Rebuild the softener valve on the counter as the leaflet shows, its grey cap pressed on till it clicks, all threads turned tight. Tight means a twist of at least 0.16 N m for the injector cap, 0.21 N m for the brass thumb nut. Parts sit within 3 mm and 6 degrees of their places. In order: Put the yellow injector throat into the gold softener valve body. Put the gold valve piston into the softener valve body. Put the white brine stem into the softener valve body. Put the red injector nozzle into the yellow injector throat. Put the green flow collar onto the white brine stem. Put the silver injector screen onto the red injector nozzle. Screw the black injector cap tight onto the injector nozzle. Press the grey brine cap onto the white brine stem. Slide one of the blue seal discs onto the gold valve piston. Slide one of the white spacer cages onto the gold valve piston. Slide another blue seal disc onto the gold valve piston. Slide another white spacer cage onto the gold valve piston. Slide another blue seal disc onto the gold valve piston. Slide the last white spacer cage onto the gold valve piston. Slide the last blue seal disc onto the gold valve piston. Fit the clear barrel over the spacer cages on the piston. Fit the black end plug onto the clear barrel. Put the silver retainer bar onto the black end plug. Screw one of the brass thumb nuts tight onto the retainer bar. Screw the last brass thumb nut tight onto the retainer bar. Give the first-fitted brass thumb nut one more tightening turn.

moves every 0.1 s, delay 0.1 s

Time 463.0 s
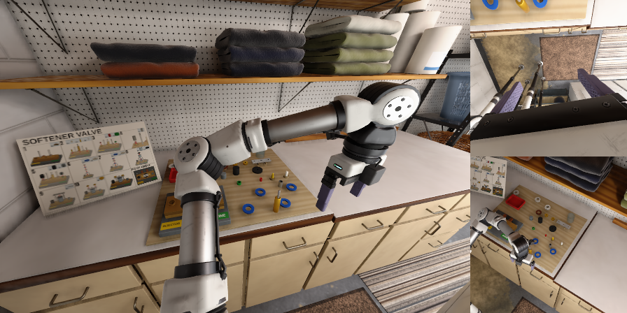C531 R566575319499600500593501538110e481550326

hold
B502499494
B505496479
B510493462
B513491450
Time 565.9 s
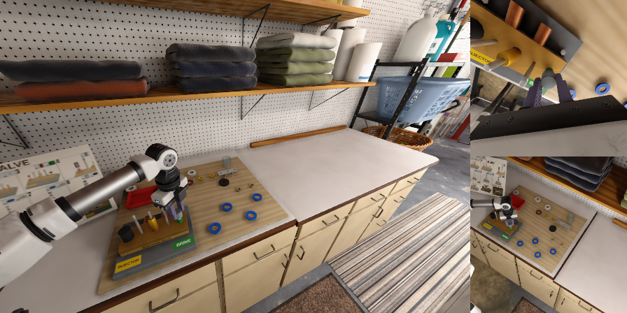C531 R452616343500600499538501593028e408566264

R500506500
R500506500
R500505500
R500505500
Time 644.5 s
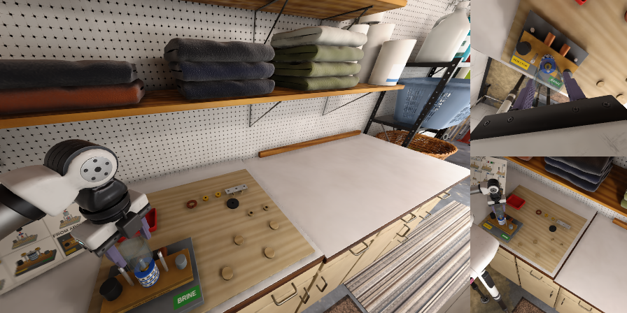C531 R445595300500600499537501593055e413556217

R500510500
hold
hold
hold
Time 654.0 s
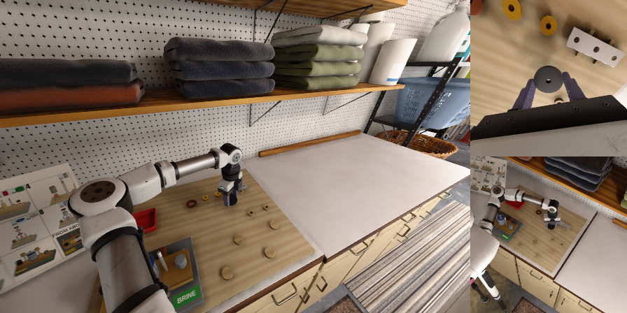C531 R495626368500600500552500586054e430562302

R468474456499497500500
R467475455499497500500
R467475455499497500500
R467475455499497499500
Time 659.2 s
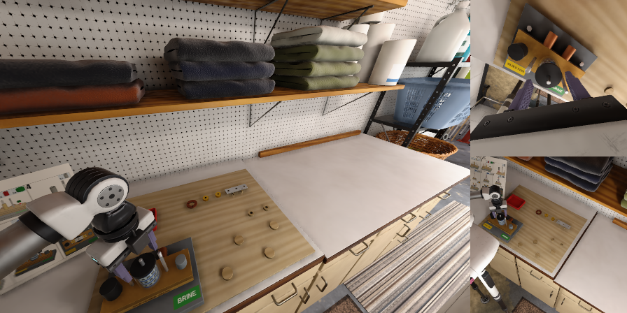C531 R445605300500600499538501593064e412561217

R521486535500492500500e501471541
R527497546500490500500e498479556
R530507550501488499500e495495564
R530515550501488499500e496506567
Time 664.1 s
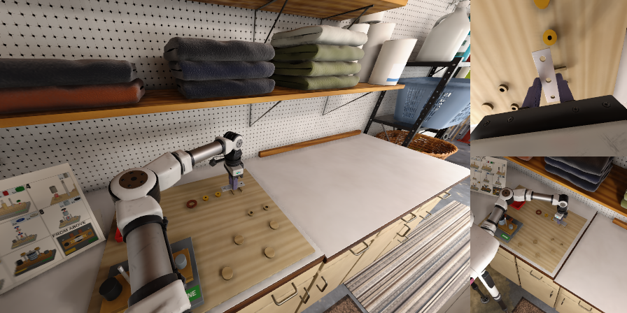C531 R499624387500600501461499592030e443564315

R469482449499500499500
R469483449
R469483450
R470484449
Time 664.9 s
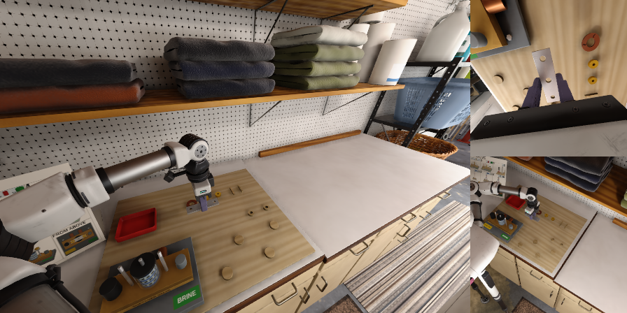C531 R472609344500600500461500592030e415554273

R470479450
R470478451
R470479451
R470482451
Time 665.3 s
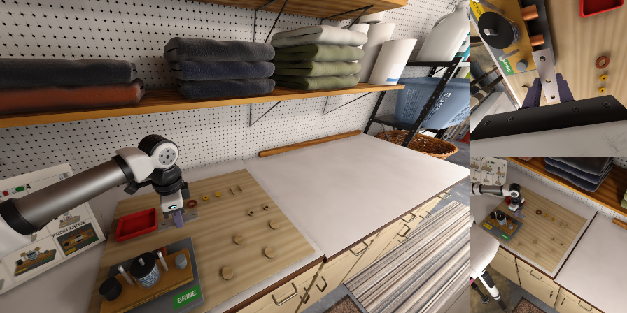C531 R459601323500600500461500592030e410554247

R471487452
R476497461e505511452
R482507472e509502461
R490513484e508498475
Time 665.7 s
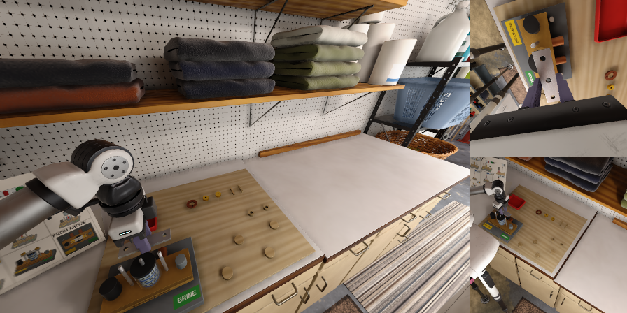C531 R447596304501600500461501592030e411558223

R497514494
R499509499
hold
hold
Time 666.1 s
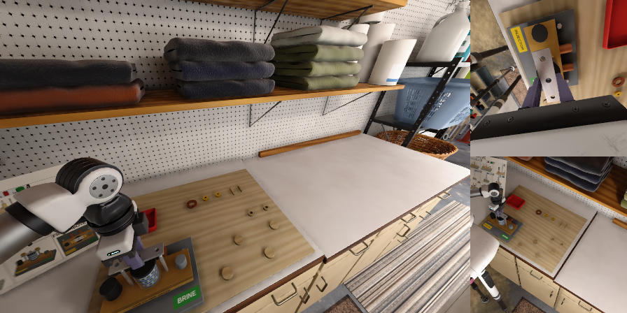C531 R445601300501600499461501592030e412559216

hold
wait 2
R501501500
R502503500
R502505500
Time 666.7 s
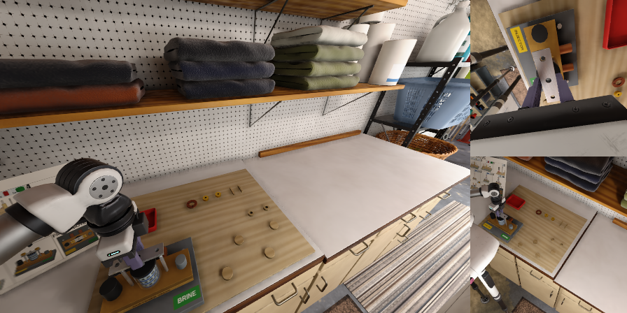C531 R445602300501600499461501592030e412559216

R501505500
R500505500
R500505500
R500505500
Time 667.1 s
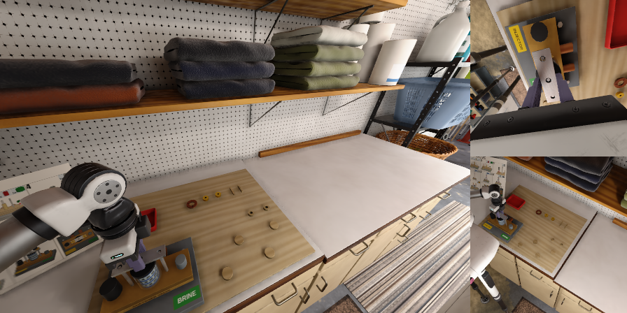C531 R445604300501600499461501592030e412560217

R500505500
R499506500
R499506500
R500505500
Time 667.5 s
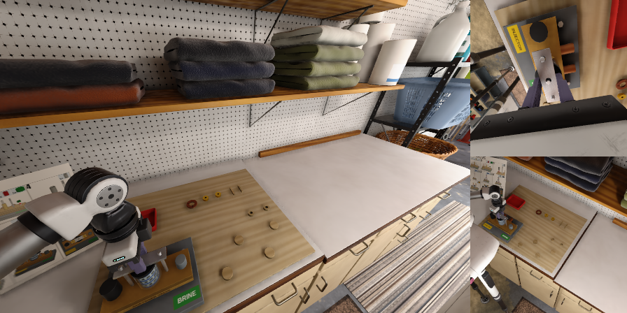C531 R445607300501600499461501592030e412561216

R500504500
hold
hold
R500501500500500500510
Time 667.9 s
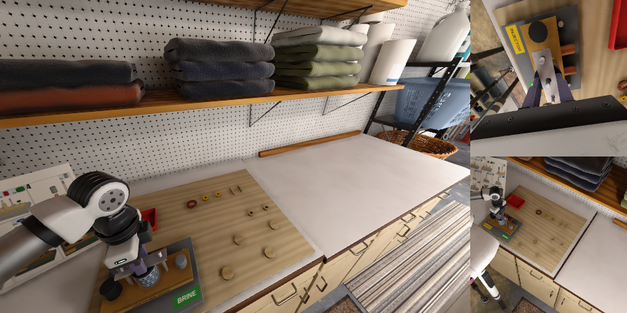C531 R445608300500600499461501592030e412562216

R500501500500500500508
hold
hold
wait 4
R500492500
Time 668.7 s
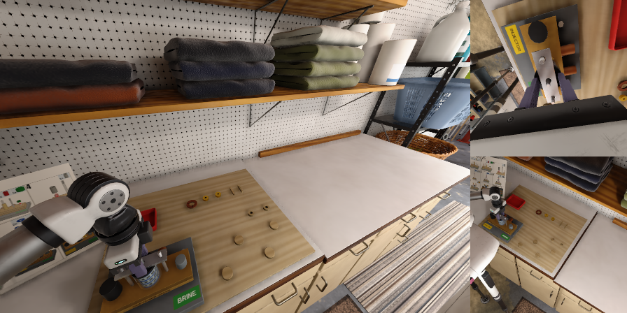C531 R445609300500600499461501592038e411562216

R500484501500499500512
R502476506500495500500
R504473514500488500500
R508482528500475500500
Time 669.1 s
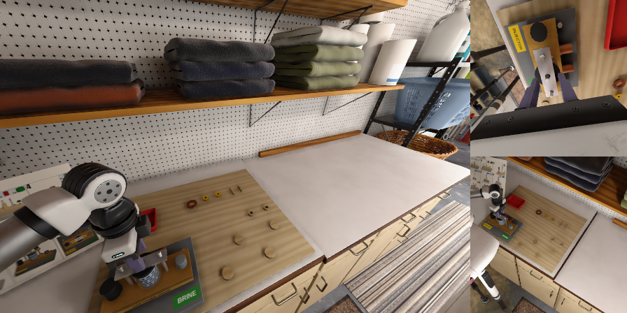C531 R445602301500600499458501591038e412559218

R511496541500463500500e500476543
R514510549500457500500e493495556
R515521552500455500500e491508561
R515527552500454500500e494511559
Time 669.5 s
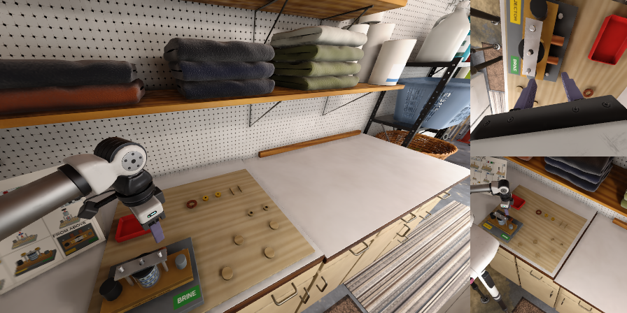C531 R450599316500600499420501560050e412550235

R515528552500453500500e498515559
R515527552501454500500e503512556
R515526552501454500500e509506553
R515525552501454500500e511511553
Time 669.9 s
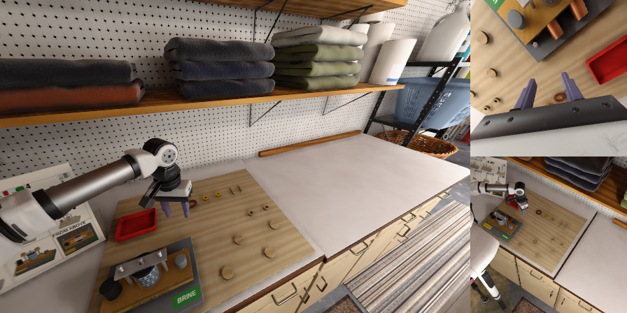C531 R456610339500600499400500495050e411555261

R515524552501454501500e514513552
R515524552500454501500e518510550
R515524552500454500500
R514523549501457500500
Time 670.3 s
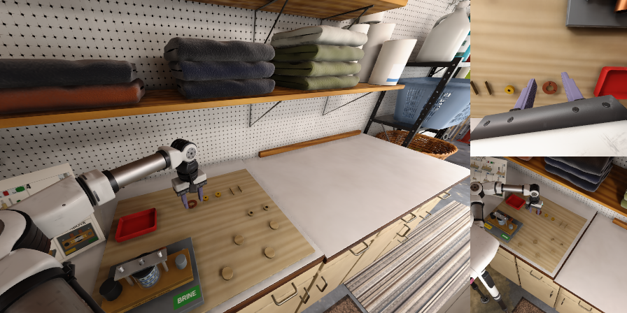C531 R463620361500600499426499433050e418559283

R512522543501461501500
R508517531501471501500
R505512519501483500500
R502506509501492500500
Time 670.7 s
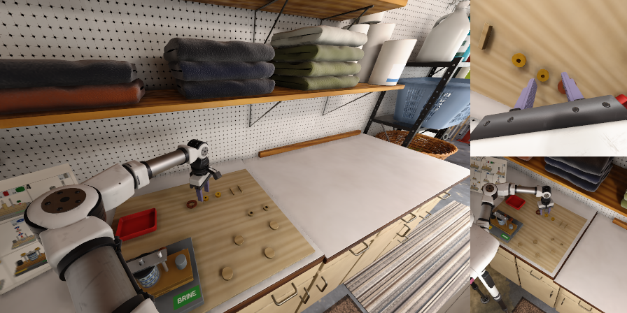C531 R468629379500600499473499404050e427562299

hold
hold
hold
hold
R500507500
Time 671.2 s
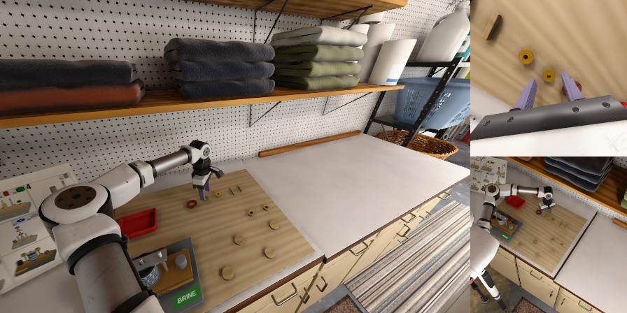C531 R469630382500600500480500402050e428563301

R500513500
R500516500
R500514500
R500509500
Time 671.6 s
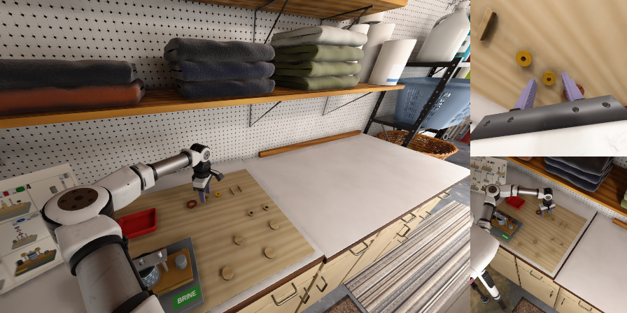C531 R468635382500600500480500402050e428565301

hold
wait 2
R500500500500500500463
hold
hold
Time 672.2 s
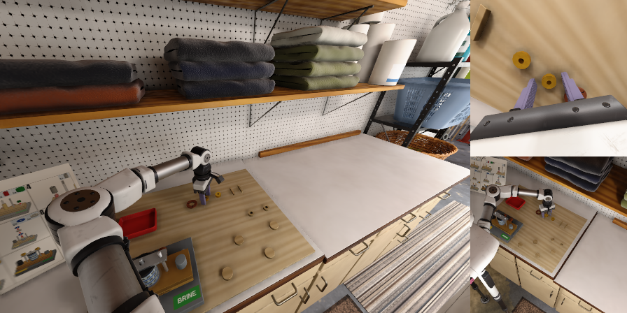C531 R468637382500600500480500402050e428566302

hold
hold
hold
hold
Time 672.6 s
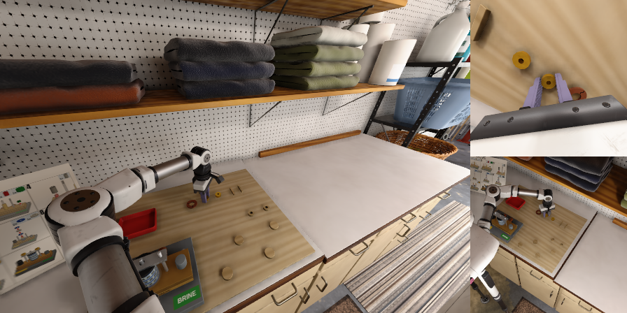C531 R468637382500600500480500402027e428566302

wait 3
R500493500
R500485498500499500500
R498476488500495500500
R495471476500491500500
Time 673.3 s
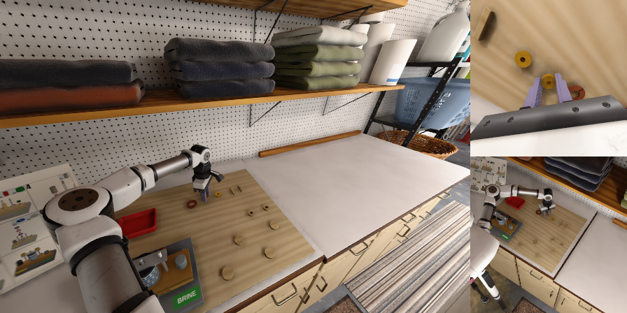C531 R469634381500600500481500402027e428564301

R493469463500486500500
R492472452499482499500e478489460
R491474447499480499500e476494454
R490476446499480500500e477501454
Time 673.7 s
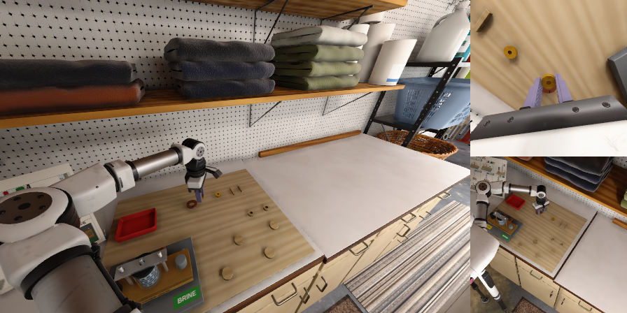C531 R466622366500600500500500400027e421556288

R491476446499480500500e481497452
R491476446499479499500e487490450
R490474446499479500500
R491474446499480500500
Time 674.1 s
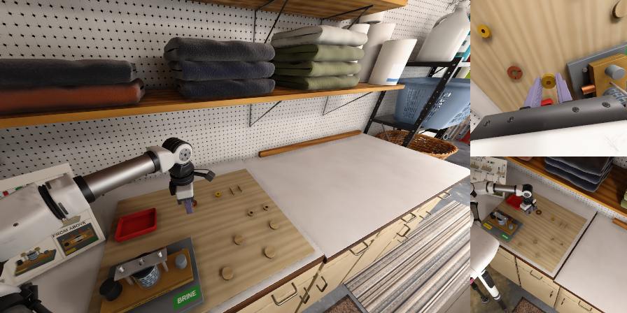C531 R462611343500600500530500405027e413554266

R491474446499480499500
R491474447499480499500
R491476450499481500500e505494446
R492480454498483500500e503504453
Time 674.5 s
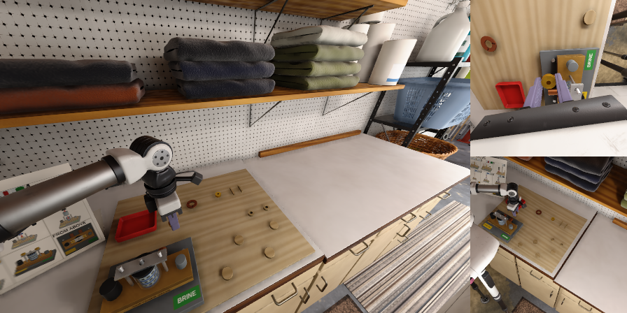C531 R457600320500600500557500418027e413546241

R494492465499487499500e502508464
R496505476499491499500
R498512488499495500500
R499514496
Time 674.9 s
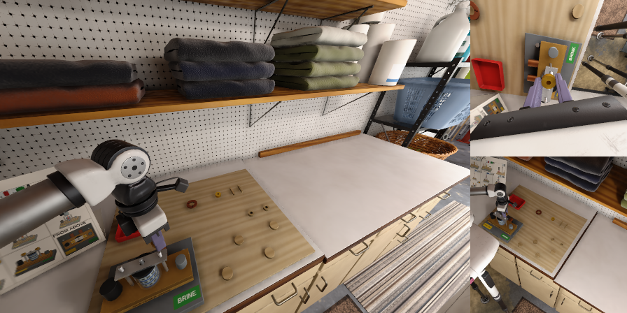C531 R455597305500600499572499431027e414548224

R500509500
hold
R500500500
hold
hold
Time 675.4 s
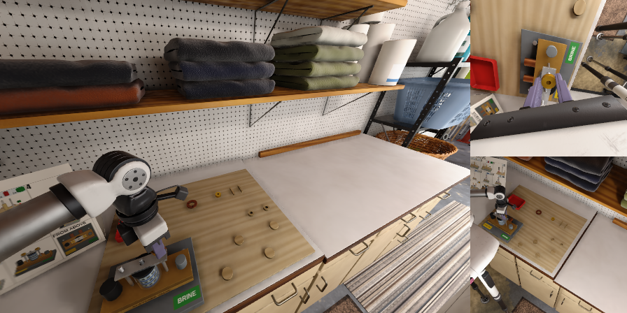C531 R454601304500600499574499432027e414549223

R500501500
R500503500
R500505500
R500505500
R500505500
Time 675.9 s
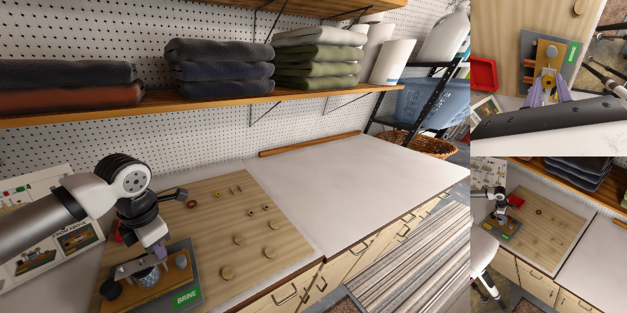C531 R454602304500600498574499432027e414550223

R499505500
R499505500
R500505500
R500504500
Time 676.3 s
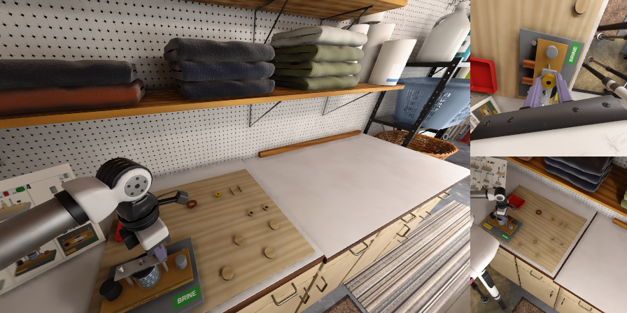C531 R454604303500600499574499432027e414551223

R500502500
hold
hold
R499501500500522500500
R500501500500544500500e487529509
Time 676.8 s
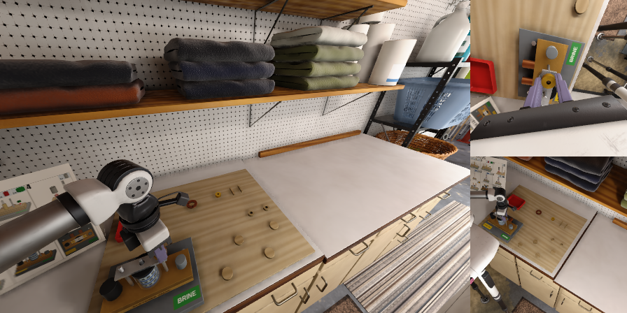C531 R454605303500600498574499432027e414551223

R500501500500552500500
R500501500500553500500e491522507
R500501500500554500500e494514504
R500501500500554499500e498504499
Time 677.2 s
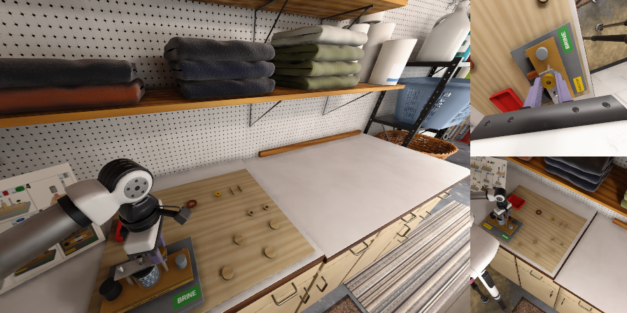C531 R454605303500600498512499401027e409561227

R500501500500553499500e499503499
R500501500500553500500e499502500
R500501500501553500500e501498497
R500501500501553500500e500501498
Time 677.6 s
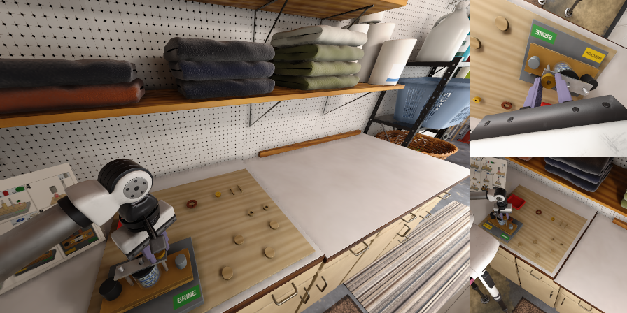C531 R454605303500600498437499423027e408563228

R500501500500553500500e500501501
R500501500500553499500e500501499
R500501500500553499500e499504501
R500501500500553500500e500501502
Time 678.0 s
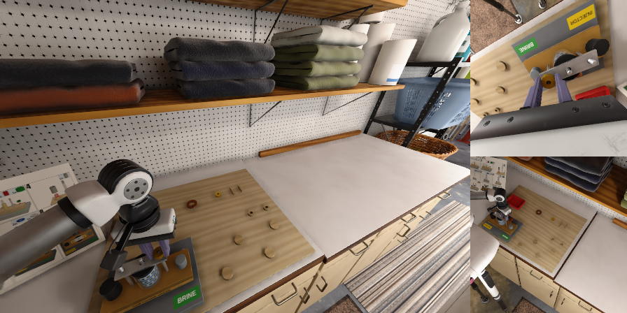C531 R454605303500600499400500491026e409563227

R500501500500553500500e501497499
R500501500500553500500e500501500
R500501500500553500500e500500500
R500501500500553500500e499503501
